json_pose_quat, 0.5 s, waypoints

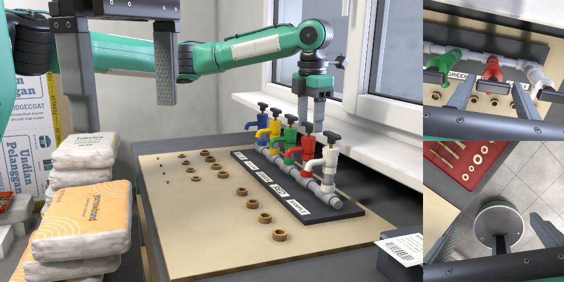R 557 -38 344, 0 0 -100, 0 -100 0, 110. L 621 570 191, 1 0 -100, 65 -76 1, 59. Base. Camera 760 -305 403, -40 87 -28, 91 41 -2
{"right": {"position": [0.557, -0.038, 0.344], "rotation": [0.001, 1.000, 0.000, -0.001], "gripper": 0.110}, "left": {"position": [0.621, 0.570, 0.191], "rotation": [0.002, 0.938, 0.347, 0.006], "gripper": 0.059}, "base": [0.000, 0.000, 0.000]}

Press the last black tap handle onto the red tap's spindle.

{"right": {"position": [0.558, -0.038, 0.344], "rotation": [0.003, 1.000, 0.000, -0.001]}, "left": {"position": [0.593, 0.545, 0.239], "rotation": [0.002, 0.937, 0.350, 0.000]}, "base": [0.000, 0.000, 0.001]}
